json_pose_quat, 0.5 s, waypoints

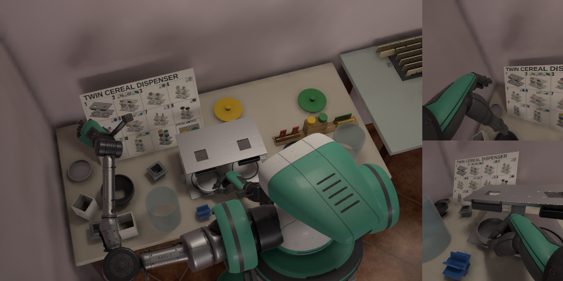R 349 171 811, 11 68 -72, 99 1 16, 0, tips 15 41 124, 16 52 126, 6 45 62, -10 42 56, -22 42 51. L 511 500 1100, 34 -14 -93, -77 -61 -19, 96, tips 15 12 123, 21 -106 124, 4 -106 125, -13 -107 122, -28 -104 102. Base. Camera -386 362 2464, 49 -12 -86, -27 -96 -2
{"right": {"position": [0.349, 0.171, 0.811], "rotation": [0.208, -0.632, -0.679, -0.310], "gripper": 0.000, "thumb": [0.015, 0.041, 0.124], "index": [0.016, 0.052, 0.126], "middle": [0.006, 0.045, 0.062], "ring": [-0.010, 0.042, 0.056], "little": [-0.022, 0.042, 0.051]}, "left": {"position": [0.511, 0.500, 1.100], "rotation": [0.015, -0.876, 0.444, -0.186], "gripper": 0.096, "thumb": [0.015, 0.012, 0.123], "index": [0.021, -0.106, 0.124], "middle": [0.004, -0.106, 0.125], "ring": [-0.013, -0.107, 0.122], "little": [-0.028, -0.104, 0.102]}, "base": [0.000, 0.000, 0.000]}

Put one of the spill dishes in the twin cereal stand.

{"right": {"position": [0.370, 0.177, 0.805], "rotation": [0.208, -0.632, -0.679, -0.312], "thumb": [0.020, 0.065, 0.113], "index": [0.022, 0.027, 0.113], "ring": [-0.011, 0.043, 0.056], "little": [-0.021, 0.041, 0.051]}, "left": {"position": [0.511, 0.499, 1.101], "rotation": [0.015, -0.874, 0.448, -0.187]}}
